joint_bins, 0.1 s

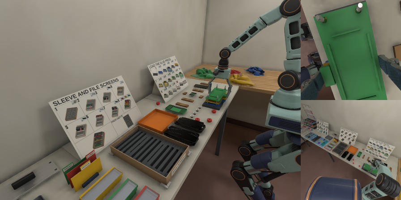R joints 38 14 38 126 -12 43 -82, 400 -20 887, 1 0 -100, 100 0 1, 111. Torso joints 280. Base. Camera 159 1088 1360, 55 -71 -44, -80 -59 -5

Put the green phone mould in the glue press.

128 128 128 128 128 128 128 189 128 128 128 128
